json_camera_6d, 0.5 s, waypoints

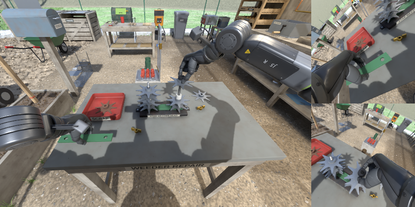R 113 -109 516, -34 74 58, -20 -66 73, 13, tips 15 26 124, 16 64 125, 6 45 63, -10 43 56, -22 41 51. L -257 122 443, -1 75 67, 5 67 -74, 25, tips 15 -26 125, 24 -66 126, 6 -66 126, -10 -43 56, -22 -42 51. Base. Head -3 34. Camera 451, 1 -75 -67
{"right": {"position": [0.113, -0.109, 0.516], "rotation": [-0.918, -0.134, -0.372, -0.199, -0.656, 0.728], "gripper": 0.013, "thumb": [0.015, 0.026, 0.124], "index": [0.016, 0.064, 0.125], "middle": [0.006, 0.045, 0.063], "ring": [-0.010, 0.043, 0.056], "little": [-0.022, 0.041, 0.051]}, "left": {"position": [-0.257, 0.122, 0.443], "rotation": [0.999, -0.024, 0.040, 0.046, 0.666, -0.744], "gripper": 0.025, "thumb": [0.015, -0.026, 0.125], "index": [0.024, -0.066, 0.126], "middle": [0.006, -0.066, 0.126], "ring": [-0.010, -0.043, 0.056], "little": [-0.022, -0.042, 0.051]}, "base": [0.000, 0.000, 0.000], "head": [-0.047, 0.590]}

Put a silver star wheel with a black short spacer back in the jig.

{"right": {"position": [0.113, -0.072, 0.551], "rotation": [-0.919, -0.134, -0.371, -0.199, -0.656, 0.728], "gripper": 0.000, "thumb": [0.017, 0.042, 0.120], "index": [0.018, 0.049, 0.120], "middle": [0.006, 0.044, 0.064], "ring": [-0.010, 0.042, 0.056], "little": [-0.021, 0.041, 0.052]}, "left": {"position": [-0.257, 0.122, 0.442], "rotation": [0.999, -0.024, 0.040, 0.046, 0.667, -0.744], "gripper": 0.010, "thumb": [0.017, -0.046, 0.119], "index": [0.022, -0.053, 0.122], "middle": [0.005, -0.058, 0.123], "ring": [-0.010, -0.043, 0.056], "little": [-0.021, -0.042, 0.051]}, "base": [0.000, 0.000, 0.000], "head": [-0.049, 0.589]}
